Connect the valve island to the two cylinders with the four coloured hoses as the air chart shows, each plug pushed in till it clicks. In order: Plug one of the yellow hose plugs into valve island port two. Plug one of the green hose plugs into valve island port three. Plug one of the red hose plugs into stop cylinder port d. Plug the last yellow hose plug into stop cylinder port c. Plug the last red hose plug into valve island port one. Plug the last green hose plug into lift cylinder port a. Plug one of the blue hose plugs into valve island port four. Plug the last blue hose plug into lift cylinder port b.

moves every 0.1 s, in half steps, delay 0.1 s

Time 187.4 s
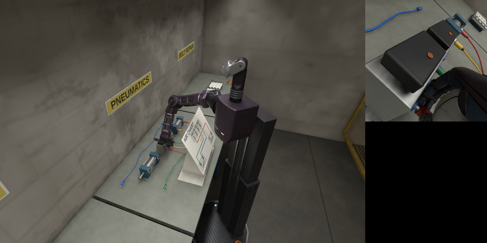C534 R473768546493599493528509596007t506532602i520550605m506552605r491537547l481535543e492665549

hold
hold
Rt511538475i496480490m498479489
hold
R510502498t506521490i498489495m499489495
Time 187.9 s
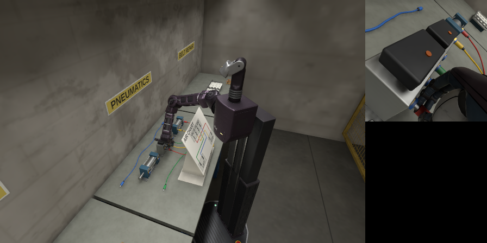C534 R473768545492599492527509596006t506532602i520549605m505552605r491537547l481535543e492665550

Rt501500500i501500500m501500500
Rt501498500i501502500m501502500
Rt500497500i500504500m501504500
Rt501493500i500507500m501507500r500500501l500500501
Rt503492501i499507500m500505500r500498505l501498503
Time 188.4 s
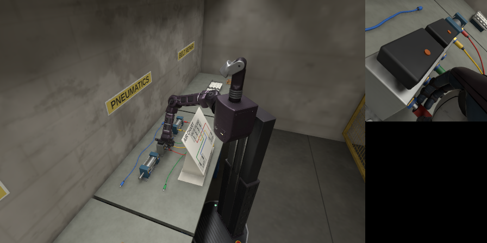C534 R474768545493599492527509596014t507527603i521554605m506555605r491537547l481535543e492665550

Rt505492501i499504500m499502500r500499503l500499503
Rt504497501i499501500m499499500r500498505l501498504
Ri499499500r500499504l501499503
Rt501501500l501499503
hold
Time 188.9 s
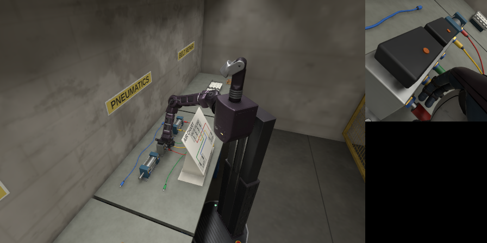C534 R475768545493599492527509596025t512520604i520558605m505557605r491534554l482533548e492665550

Rr500500501
Rt500501500r500500501l500500501
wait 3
R501498497
hold
hold
Rt500497500i500502500m500503500
hold
R503500497499502498500i500502500
R507500495498506496500
R508500494498512494500
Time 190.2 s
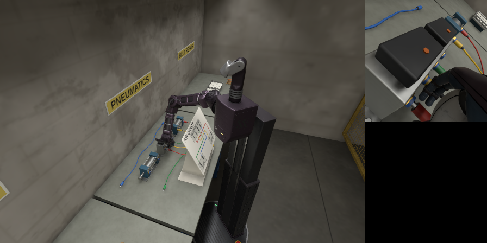C534 R475768545493599492528509596029t512519604i520560605m506560605r491534555l482533550e492665550

R510500494498514494500
R508500494498512494500
R507500495
hold
hold
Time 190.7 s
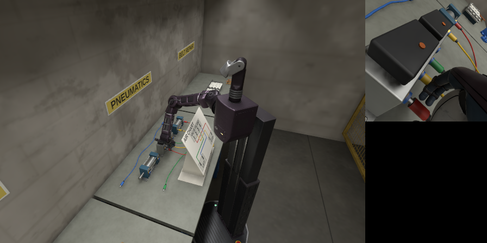C534 R476768544496600491536510593029t512518604i520560605m506560605r491534555l482533550e492665550

hold
Rt500505500i500496500m500496500
hold
Rt500505500i500496500m500495500
Rt500504500i500496500m500495500
Rt500503500i500496500m500495500
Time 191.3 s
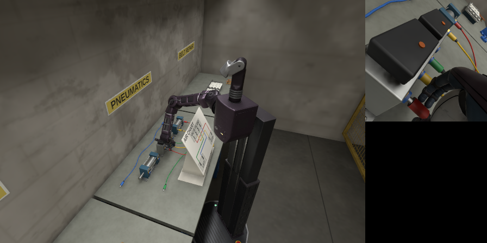C534 R477768544497600491536510593020t512523604i520556605m505556605r491534555l482533550e492665550

Rt500503500i500496500m500495500
Rt500503500i500496500m500495500
Rt500499500i500495500m500495500
Rt501508498i499497499m500496498
Rt503526489i498489495m499489494r500500498l500501498
